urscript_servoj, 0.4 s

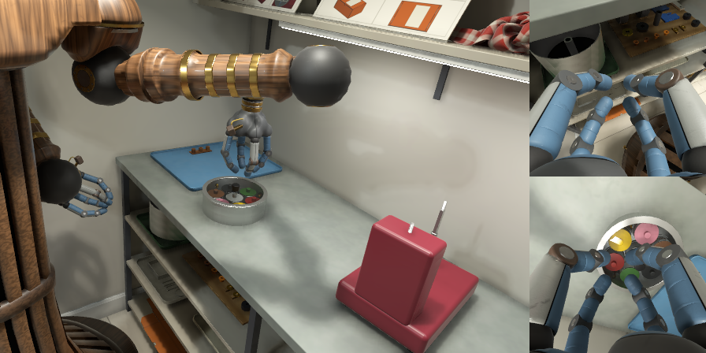R joints 87 100 -96 136 93 -79 3, 446 -411 1010, 0 0 -100, 71 70 0, 36, tips 0 -28 179, 28 0 179, 0 28 178, -28 0 179. L joints 81 -57 -17 134 40 -108 19, 349 66 763, 57 -66 -49, -32 -73 60, 29, tips 0 25 178, 24 0 178, 0 -24 178, -24 0 178. Torso joints 322. Base. Camera -540 -890 1495, 84 35 -42, 43 -89 12
servoj([1.5223, 1.7486, -1.6761, 2.3700, 1.6205, -1.3728, 0.0530]) # right
rq_move(208) # right
set_thumb([0.000, -0.028, 0.179]) # right
set_index([0.028, 0.000, 0.179]) # right
set_middle([0.000, 0.028, 0.178]) # right
set_ring([-0.028, 0.000, 0.179]) # right
servoj([1.4173, -1.0022, -0.2884, 2.3407, 0.6913, -1.8808, 0.3254]) # left
rq_move(217) # left
set_thumb([0.000, 0.025, 0.178]) # left
set_index([0.024, 0.000, 0.178]) # left
set_middle([0.000, -0.024, 0.178]) # left
set_ring([-0.024, 0.000, 0.178]) # left
set_torso([0.322])
set_base([0.000, 0.000, 0.0000])

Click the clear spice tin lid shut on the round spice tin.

servoj([1.5328, 1.7517, -1.6761, 2.3728, 1.6242, -1.3745, 0.0451]) # right
set_thumb([0.000, -0.027, 0.179]) # right
set_middle([0.001, 0.027, 0.178]) # right
set_ring([-0.027, 0.000, 0.178]) # right
servoj([1.4174, -1.0026, -0.2887, 2.3419, 0.6908, -1.8806, 0.3258]) # left
set_index([0.024, 0.000, 0.179]) # left
set_middle([0.000, -0.024, 0.179]) # left
set_ring([-0.025, 0.000, 0.179]) # left
set_base([0.000, 0.000, 0.0003])
